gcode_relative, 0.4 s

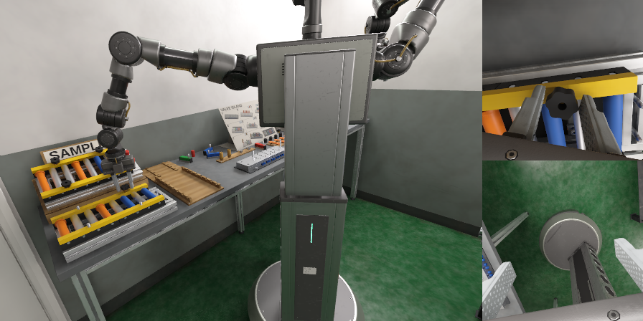R 316 -284 423, 0 0 -100, -62 -78 0, 110. L -108 718 99, 0 0 -100, 52 -85 0, 39. Base. Camera -872 95 525, 91 17 -38, 16 -99 -7

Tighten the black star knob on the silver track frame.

T2 G91 G1 X-0.4 Y-0.6 Z0.2 A0.1 B-0.1 C49.5 S38.8
